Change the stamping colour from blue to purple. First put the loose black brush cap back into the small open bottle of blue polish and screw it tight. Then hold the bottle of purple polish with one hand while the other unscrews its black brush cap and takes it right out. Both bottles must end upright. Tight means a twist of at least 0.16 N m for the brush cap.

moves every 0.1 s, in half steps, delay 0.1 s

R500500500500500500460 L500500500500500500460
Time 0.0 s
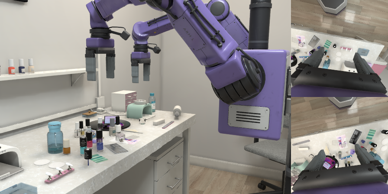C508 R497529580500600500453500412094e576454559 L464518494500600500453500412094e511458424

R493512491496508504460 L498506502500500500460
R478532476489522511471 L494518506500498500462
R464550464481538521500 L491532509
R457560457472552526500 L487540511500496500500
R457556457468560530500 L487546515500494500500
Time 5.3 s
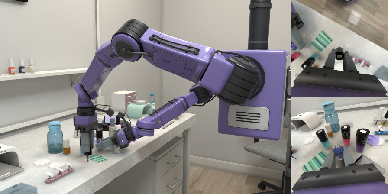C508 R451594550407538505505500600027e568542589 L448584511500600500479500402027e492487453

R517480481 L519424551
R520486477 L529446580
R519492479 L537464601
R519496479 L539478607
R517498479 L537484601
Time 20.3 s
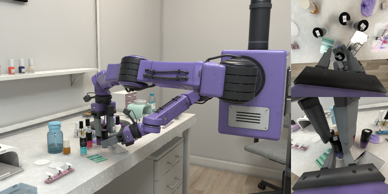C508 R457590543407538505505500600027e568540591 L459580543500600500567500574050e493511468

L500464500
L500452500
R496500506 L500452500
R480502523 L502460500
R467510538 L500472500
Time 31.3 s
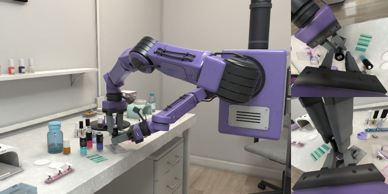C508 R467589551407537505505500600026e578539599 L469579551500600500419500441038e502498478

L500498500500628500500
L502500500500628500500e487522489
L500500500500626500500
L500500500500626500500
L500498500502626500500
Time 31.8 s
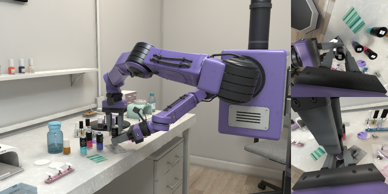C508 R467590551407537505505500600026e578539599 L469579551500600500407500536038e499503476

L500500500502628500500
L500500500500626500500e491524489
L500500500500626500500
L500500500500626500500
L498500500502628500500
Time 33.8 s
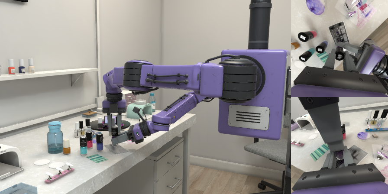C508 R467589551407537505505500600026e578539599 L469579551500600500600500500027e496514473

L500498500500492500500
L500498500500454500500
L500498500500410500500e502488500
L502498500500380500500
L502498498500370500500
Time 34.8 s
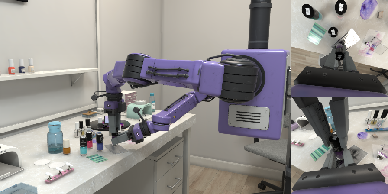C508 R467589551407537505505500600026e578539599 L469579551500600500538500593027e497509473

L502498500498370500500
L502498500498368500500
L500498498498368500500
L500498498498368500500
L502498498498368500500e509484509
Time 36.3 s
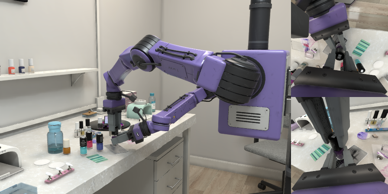C508 R467589551407537505505500600026e578539599 L469577551500600500447500415027e504496479

hold
hold
hold
hold
hold
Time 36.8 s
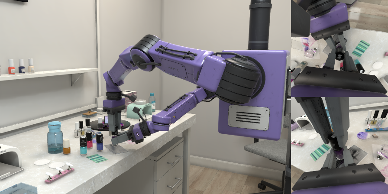C508 R467590551407537505505500600026e578539599 L469577551500600500448500415027e503496479

hold
hold
hold
hold
L500492500
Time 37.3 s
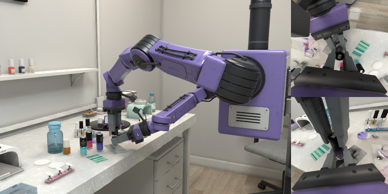C508 R467590551407537505505500600026e578539599 L469577551500600500447500415027e503496479

L502482500
L502470500
L500462498
L500452500
R498500504 L498450498
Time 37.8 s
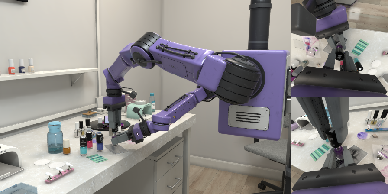C508 R467589551407537505505500600026e578539599 L469573551500600500447500415027e504494479

R488500523 L495458488
R477500547 L488472473502494498500
R462500566 L482494463515474489500e466476440
R447500569 L479512457530450478500
R430500556 L481522461540434471500
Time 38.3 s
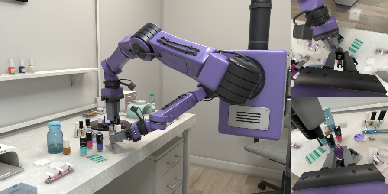C508 R463590558407537505505500600026e578538600 L467565548502600503452503412027e502488473

R422502535 L480520465542428469500
R435514518 L484518471542428471500
R455528509 L484514475540428471500
R480534505 L483512477540428471500
R494530502 L483510479542428471500
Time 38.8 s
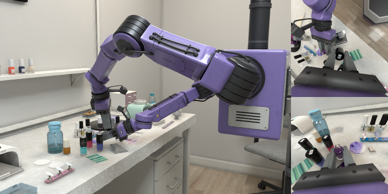C508 R448592566407538505505500600026e571539594 L463570540512591539508538408027e493485451

R500518500 L481510479542428471500
L479510477542428471500
L478508476542428471500
L476508476542428471500
L476510474542428471500
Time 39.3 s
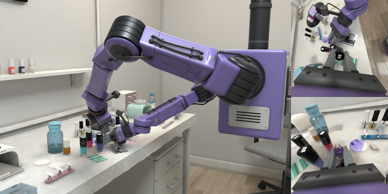C508 R447596567407537505505500600026e570542591 L459572535500571571563555445027e489488432

L474510472542428471500
L474512470542428471500
L472514470542428473500e503590430
L472518468542428473500
L472520466542428473500
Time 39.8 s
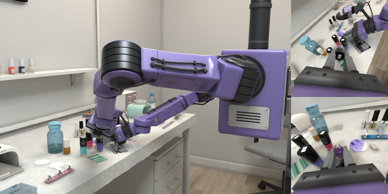C508 R447596566407537505505500600026e570542591 L453575528469549582589544508027e488505414

L472526466542428471500
L474534464542428471500
L478548466540432473500
L482558471536438476500
L487564479523458483500
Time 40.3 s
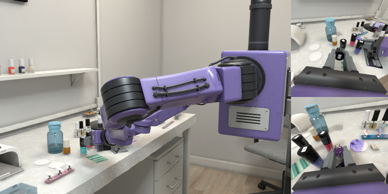C508 R447596566407537505505500600026e570542592 L447582520435535568575512565027e489523410

L493562487
L498552494
L502538500
L500520500
hold
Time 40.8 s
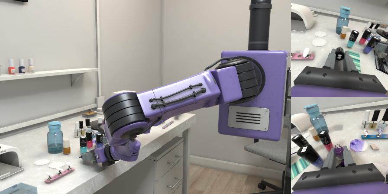C508 R447596566407537505505500600026e570542592 L445594518426533558562500579027e489531415

L500502500
hold
hold
hold
hold
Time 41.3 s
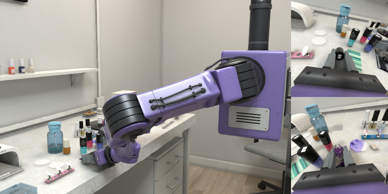C508 R447596566407537505505500600026e570542592 L445596518426533558562500579027e489532415

hold
hold
hold
hold
R500500500500500500518 L500500500500500500519
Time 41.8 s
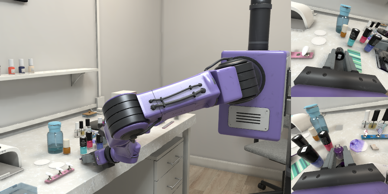C508 R447596566407537505505500600026e570542592 L445596518426533558562500579027e489532415

hold
hold
R500500500
R502498500 L502498498
R514492499 L511490491
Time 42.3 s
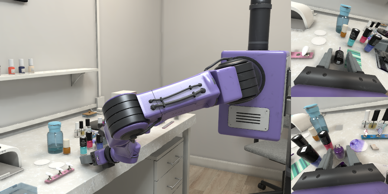C508 R447596566407537505505500600044e570542592 L445596518426533558562500579046e489532415

R530480498 L523480481
R546464497 L536464472
R554446498 L542448467
R550430497 L540430469
R544418497 L534418472
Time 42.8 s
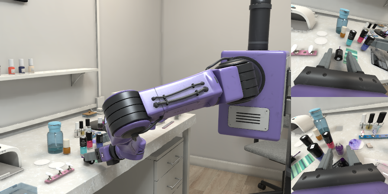C508 R454590566407537505505500600044e575538598 L451590513426533558562500579046e491529409

R532418498 L525418480
R526428498 L519428483
R516454499 L513454491
L506478496
R500496500
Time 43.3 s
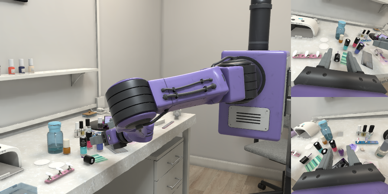C508 R462574566407537505505500600044e581527605 L457574508426533558562500579046e493521400

hold
hold
hold
hold
hold
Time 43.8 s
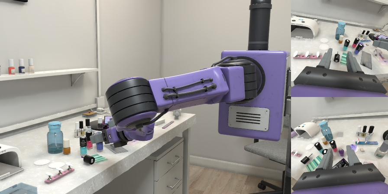C508 R462574566407537505505500600044e581527605 L457573508426533558562500579046e493521399

hold
hold
hold
hold
hold
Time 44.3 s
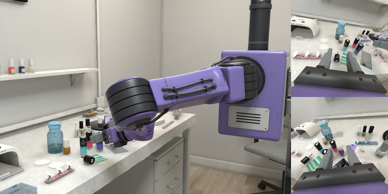C508 R462574566407537505505500600044e581527605 L457573508426533558562500579046e493521399

hold
hold
hold
hold
hold
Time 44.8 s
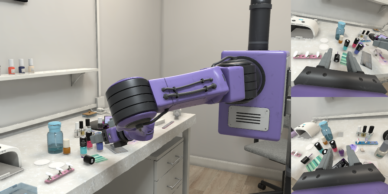C508 R462574566407537505505500600044e581527605 L457573508426533558562500579046e493521399

hold
hold
hold
hold
hold
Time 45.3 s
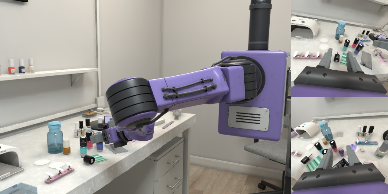C508 R462574566407537505505500600044e581527605 L457573508426533558562500579046e493521399

hold
hold
hold
hold
hold
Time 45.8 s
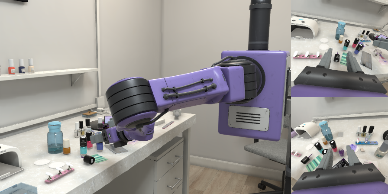C508 R462574566407537505505500600044e581527605 L457573508426533558562500579046e493521399

hold
hold
hold
hold
hold
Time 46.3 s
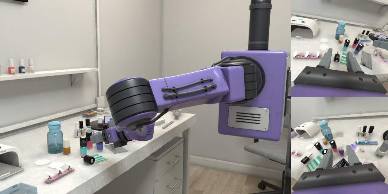C508 R462574566407537505505500600044e581527605 L457573508426533558562500579046e493521399

hold
hold
hold
